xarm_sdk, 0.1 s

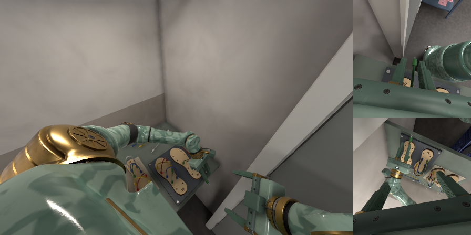R 310 37 306, 18 63 -76, -83 -32 -46, 100. L 401 158 95, 2 -59 -81, -100 -4 1, 26. Base. Head 46 39. Camera 91 61 707, 54 56 -63, 72 -70 0
right.set_servo_cartesian([310.4, 36.8, 305.5, -149.0, 27.6, -53.4])
right.set_gripper_position(773)
left.set_servo_cartesian([401.0, 157.6, 95.4, 179.6, -36.1, -87.4])
left.set_gripper_position(198)
base.move(0.0, 0.0, 0.0)
head.move(45.8, 39.1)

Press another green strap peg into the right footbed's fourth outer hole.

right.set_servo_cartesian([310.2, 37.0, 305.5, -149.0, 27.5, -53.4])
left.set_servo_cartesian([393.6, 157.2, 95.7, 199.3, -34.2, -109.5])
